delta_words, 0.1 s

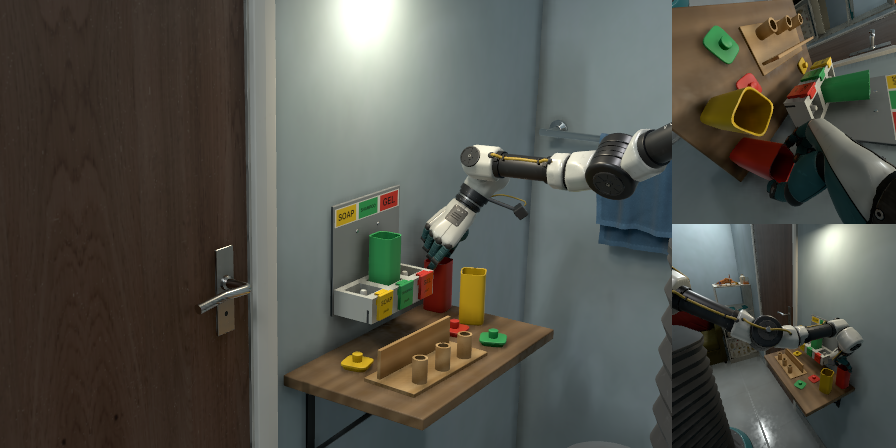R 225 644 2057, -27 86 43, -58 22 -79, 32, tips 15 14 124, 15 78 125, 6 44 72, -10 40 64, -21 39 58. Base. Camera 753, 0 26 96, 100 -1 0

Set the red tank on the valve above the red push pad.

R left 4 up 34 near 6 tipaway 0 close 16t500515498i501486498m500500497r500500497l501500497 B500500500
